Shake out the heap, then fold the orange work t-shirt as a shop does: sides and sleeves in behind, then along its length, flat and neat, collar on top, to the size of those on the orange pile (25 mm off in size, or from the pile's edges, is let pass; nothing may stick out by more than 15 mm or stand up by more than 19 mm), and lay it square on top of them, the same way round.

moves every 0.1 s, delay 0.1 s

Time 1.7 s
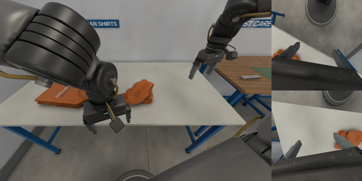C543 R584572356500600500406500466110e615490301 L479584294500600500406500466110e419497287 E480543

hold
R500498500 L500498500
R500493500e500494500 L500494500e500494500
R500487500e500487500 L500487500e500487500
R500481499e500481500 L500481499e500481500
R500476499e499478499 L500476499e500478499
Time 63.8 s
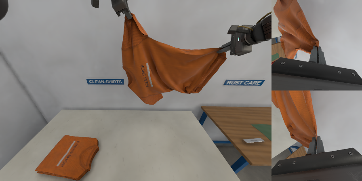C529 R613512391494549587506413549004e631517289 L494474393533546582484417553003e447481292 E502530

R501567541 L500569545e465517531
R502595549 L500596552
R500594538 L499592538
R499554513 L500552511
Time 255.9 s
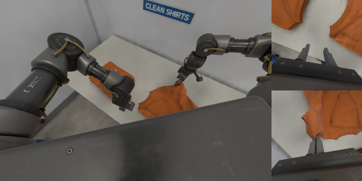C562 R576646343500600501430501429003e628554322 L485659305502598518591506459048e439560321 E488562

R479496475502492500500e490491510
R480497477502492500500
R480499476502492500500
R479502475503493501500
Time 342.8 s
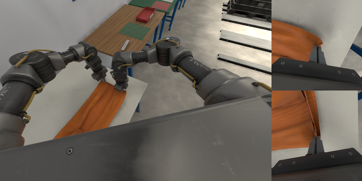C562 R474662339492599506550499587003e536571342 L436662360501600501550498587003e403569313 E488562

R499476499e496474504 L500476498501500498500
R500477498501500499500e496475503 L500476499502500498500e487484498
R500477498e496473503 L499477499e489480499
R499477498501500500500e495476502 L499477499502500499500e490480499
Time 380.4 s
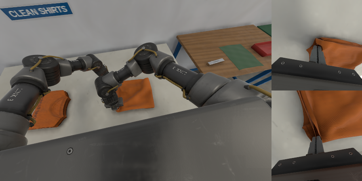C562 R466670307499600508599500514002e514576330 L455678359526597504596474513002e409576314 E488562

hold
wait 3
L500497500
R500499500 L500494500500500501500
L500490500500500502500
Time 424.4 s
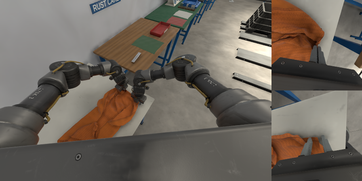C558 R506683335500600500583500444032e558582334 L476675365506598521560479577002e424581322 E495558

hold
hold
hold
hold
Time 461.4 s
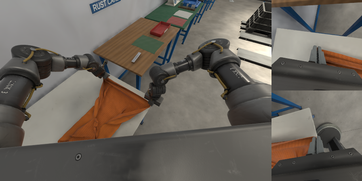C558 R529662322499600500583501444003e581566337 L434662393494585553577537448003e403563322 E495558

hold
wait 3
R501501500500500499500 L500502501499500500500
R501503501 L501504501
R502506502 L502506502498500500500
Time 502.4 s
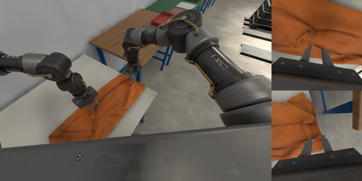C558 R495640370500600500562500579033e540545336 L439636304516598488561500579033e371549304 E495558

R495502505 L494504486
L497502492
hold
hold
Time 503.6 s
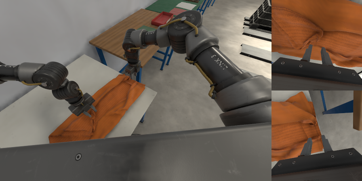C558 R498640367500600501562500579033e546544338 L436641299516598487561500579025e368553301 E495558

R513499488 L499509501
R513499488 L500509501
R513499488 L500509500
R513500488 L500509500
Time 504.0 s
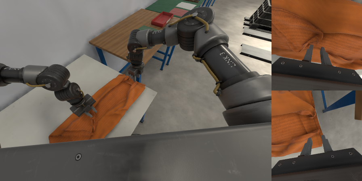C558 R503640363500600500561500579033e554543339 L436645299517598487561500579025e368556301 E495558

R513501488 L499509500
R513501488 L499510500
R513501489 L500510500
R512502489 L500509500
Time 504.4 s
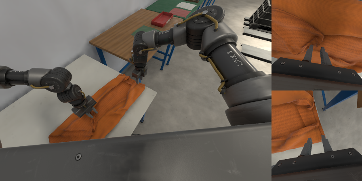C558 R508640358500600500561500579033e560542339 L436649299516598487561500579025e369559300 E495558

R510502491 L500508500
R507502492 L500506500
R505501495 L500504500
R503501497500500499500 L500502499
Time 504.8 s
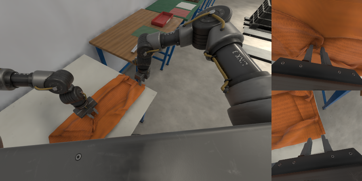C558 R512641354500600500561500579033e564542339 L436652299516598487561500579025e369561300 E495558

hold
hold
R500499500 L500500500
hold
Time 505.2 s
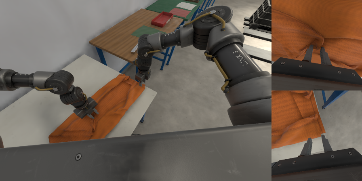C558 R512641354501600500561500579033e564542339 L436652299516598487561500579025e369561300 E495558

hold
L500500500500500500493
hold
hold
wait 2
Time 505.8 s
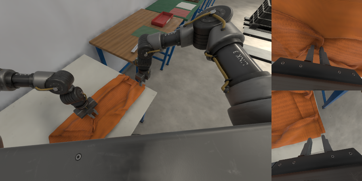C558 R512641354501600500561500579033e564542339 L436652299516598487561500579018e369561300 E495558

hold
hold
hold
hold
hold
hold
hold
hold
hold
hold
hold
hold
hold
hold
hold
hold
hold
hold
hold
hold
hold
hold
hold
hold
hold
hold
hold
hold
hold
hold
hold
hold
hold
hold
hold
hold
hold
hold
hold
hold
hold
hold
hold
hold
hold
L500500500500500500493
hold
hold
L500500500500500500504
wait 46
L500500499500500500495
hold
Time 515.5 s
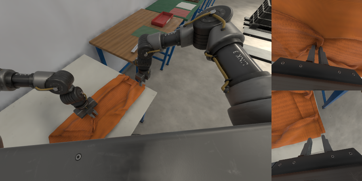C558 R512641354501600500561500579033e564542339 L436652299516598487561500579012e369561300 E495558

hold
hold
hold
hold
L501499500500500500495
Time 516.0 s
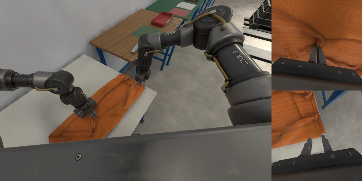C558 R512641354501600500561500579033e564542339 L436652299516598487561500579005e369561300 E495558

hold
hold
L500500500
hold
hold
hold
L500500500
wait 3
L500499501
L501497501
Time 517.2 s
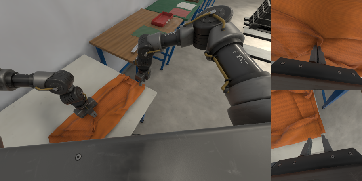C558 R512641354501600500561500579033e564542339 L436652299517598487561500579002e369561300 E495558

L502495503
L503495504
L504497506
L505499507e506494507
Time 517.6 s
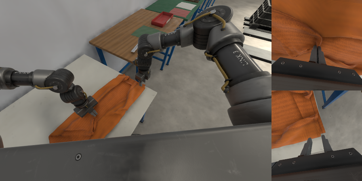C558 R512641354501600500561500579033e564542339 L437650301517598487561500579002e370560301 E495558

L505500508e507496507
L505500509
L505500509
L504500508
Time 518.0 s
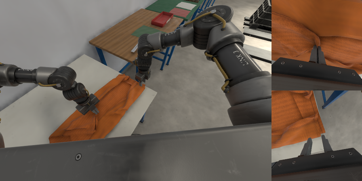C558 R512641354501600500561500579033e564542339 L439650304517598487561500579002e372558304 E495558

L503500506
L503499504
hold
L500500501
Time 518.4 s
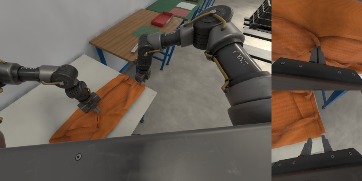C558 R512641354501600500561500579033e564542339 L440650306517598487561500579002e373558305 E495558

hold
hold
L500500499
L500501498
L499502497
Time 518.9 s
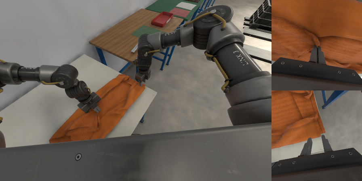C558 R512641354501600500561500579033e564542339 L440650306517598487561500579002e373558305 E495558

L499503497500500500510
L499502497500500500504
L499501498500500500510
hold
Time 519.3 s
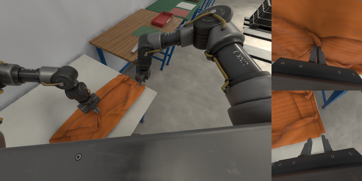C558 R512641354501600500561500579033e564542339 L439651305517598487561500579010e373559304 E495558

L500500499500500500513
L501500500
hold
hold
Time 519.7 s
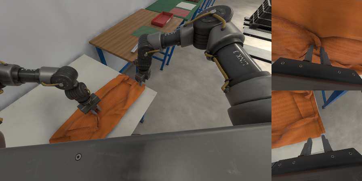C558 R512641354501600500561500579033e564542339 L439651305517598487561500579023e373559305 E495558

L500499500500500500510
hold
L500498501
L501494501
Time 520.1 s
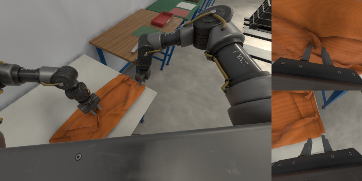C558 R512641354501600500561500579033e564542339 L439651305517598487561500579033e373559305 E495558

L501490502
L500484502
L500480503
L500479504
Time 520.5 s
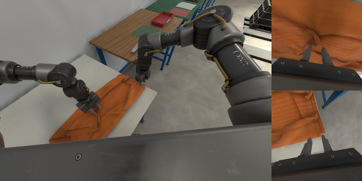C558 R512641354501600500561500579033e564542339 L439645306517598487561500579033e372555305 E495558

L500481504
L501487506500500501500
L502491508
L504494513501500502500
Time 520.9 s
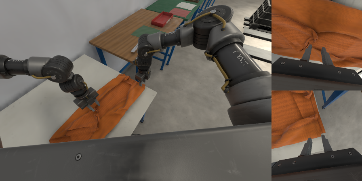C558 R512641354501600500561500579033e564542339 L440639308516598487561500579033e373550305 E495558

L506494517502500502500
L509495521502501502500
L511496524502500502500e518490514
L513496528502500502500e522491515
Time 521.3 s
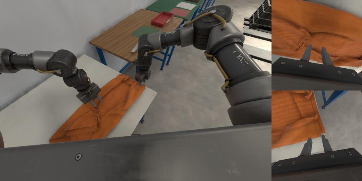C558 R513641354501600500561500579033e564542339 L443637316513599490562500579033e379548310 E495558

L514496530502500502500
L515497532501500502500
L515496533502500503500
L515497533
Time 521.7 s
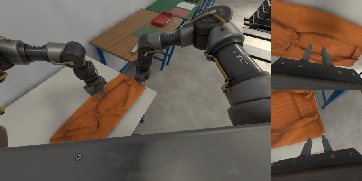C558 R512641354501600500561500579033e564542339 L449636329510599492562500579033e389545316 E495558

L515497533502500502500
L515498532502500502500
L515499531502500502500
L513499528502500502500
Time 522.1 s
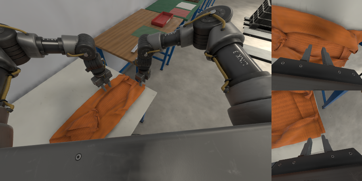C558 R512641354501600500561500579033e564542339 L455635343507600494562501579033e400545321 E495558

L512500526502500502500
L511500524502500502500
L511501523
L511501522502500501500
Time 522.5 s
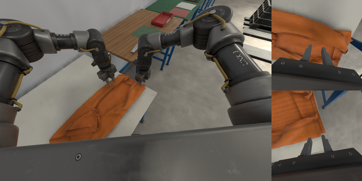C558 R512641354501600500561500579033e564542339 L460635353505600495562501579033e409544325 E495558

L511502522502500501500
L511502522
L510503522501500501500
L510504521
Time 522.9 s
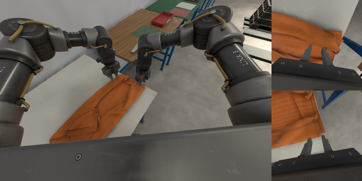C558 R512641354501600500561500579033e564542339 L464636362504600497562500579033e419545327 E495558

L510504521501500501500
L510504521502500501500
L510505520502500502500
L510506520
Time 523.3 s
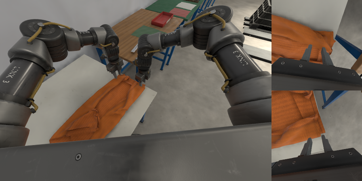C558 R512641354501600500561500579033e564542339 L468638371502600498562500579033e430547328 E495558

L510506519501500501500
L509505518
L508505515501500501500
L506504511
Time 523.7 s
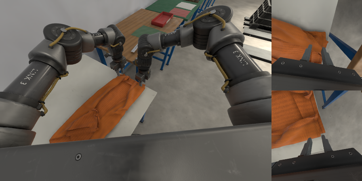C558 R512641354501600500561500579033e564542339 L472640378501600499562501579033e443551328 E495558

L504503507
L501501504
hold
hold
